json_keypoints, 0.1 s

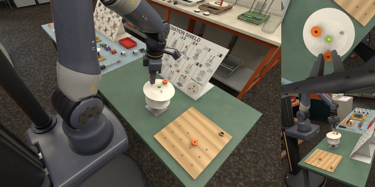R 392 33 194, 0 0 -100, -63 -77 0, 22. Base. Camera 11 -330 644, 45 52 -72, 77 -64 2
{"arm": {"points": [392.4, 33.4, 314.2, 405.6, 49.6, 194.2, 378.8, 16.7, 194.3]}, "base": [0.0, 0.0, 0.000]}

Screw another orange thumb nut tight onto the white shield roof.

{"arm": {"points": [392.3, 34.0, 306.7, 398.6, 41.4, 186.6, 385.9, 26.0, 186.7]}, "base": [0.0, -0.1, 0.000]}
